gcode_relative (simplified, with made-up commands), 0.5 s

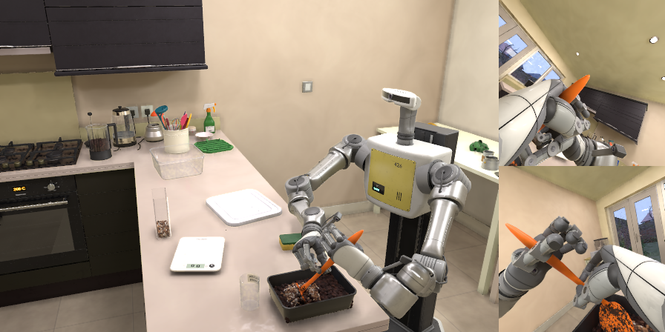R 775 302 141, 22 84 -50, 89 3 45, 0, tips 18 39 122, 19 62 124, 7 48 69, -11 46 60. L 706 273 234, -36 -93 7, -79 26 -56, 3, tips 17 -41 134, 25 -60 135, 7 -60 135, -11 -61 132. Base. Camera 1443 986 791, -51 -79 -34, -84 55 -2

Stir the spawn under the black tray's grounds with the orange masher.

T2 G91 G1 X6.8 Y13.3 Z-3.7 A-4.0 B1.9 C0.9 S31.2
T2 M100 (thumb) -1.4 6.0 -0.3
T2 M100 (index) 0.1 -7.3 -0.4
T2 M100 (middle) 0.1 -7.0 -0.4
T2 M100 (ring) 0.0 -9.5 -0.1
